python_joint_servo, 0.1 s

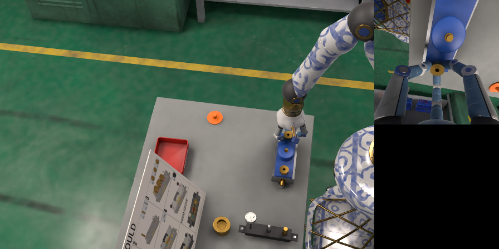R joints 35 31 22 133 -32 22 31, 378 -86 72, -1 0 -100, 96 -28 -1, 23, tips 0 -20 146, 19 10 147, -14 9 146. Torso joints 581. Base. Camera 417 793 1558, 17 -50 -85, -98 -19 -9
arm.servo_j([0.603, 0.540, 0.384, 2.315, -0.565, 0.382, 0.548])
arm.gripper.move(0.023)
arm.move_thumb(0.000, -0.020, 0.146)
arm.move_index(0.019, 0.010, 0.147)
arm.move_middle(-0.014, 0.009, 0.146)
torso.move(0.581)
base.move(0.000, 0.000, 0.000)

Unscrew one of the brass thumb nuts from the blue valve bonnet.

arm.servo_j([0.718, 0.573, 0.516, 2.310, -0.707, 0.424, 0.195])
arm.gripper.move(0.007)
arm.move_thumb(0.000, -0.011, 0.143)
arm.move_index(0.008, -0.003, 0.140)
arm.move_middle(-0.001, 0.009, 0.141)
